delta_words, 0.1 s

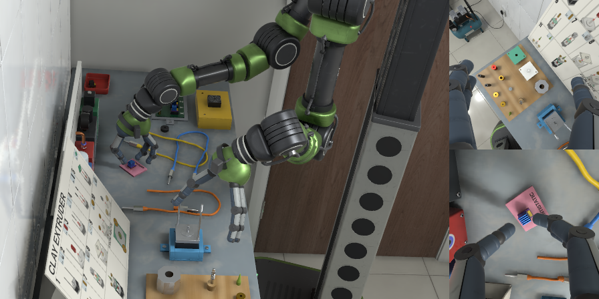R -107 1235 1552, 0 100 0, 94 0 33, 36, tips 0 -21 145, 12 20 146, -12 44 147. L 79 996 1086, -34 83 -44, -79 0 61, 126, tips 0 75 145, 12 -74 147, -12 -74 147. Base. Camera 1281, 7 60 80, 99 -12 0

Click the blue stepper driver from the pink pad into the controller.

R left 1 down 12 away 1 tipaway 0 open 1t500500500i500500500m500500500 L right 0 B500500500
